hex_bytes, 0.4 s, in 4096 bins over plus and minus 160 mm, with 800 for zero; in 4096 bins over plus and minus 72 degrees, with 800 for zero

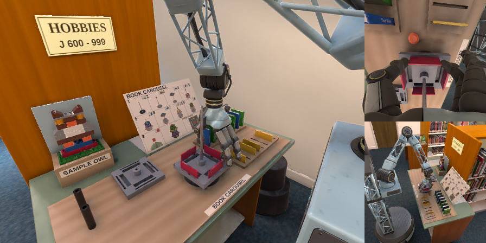R 101 405 589, 0 100 -3, 68 -2 -73, 78, tips 0 -53 176, 30 95 177, 0 48 178, -30 94 176. Camera 499, -2 43 90, 100 5 0

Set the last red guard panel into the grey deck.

7FD7FD85380080080095A800800800800800800800800800800800800
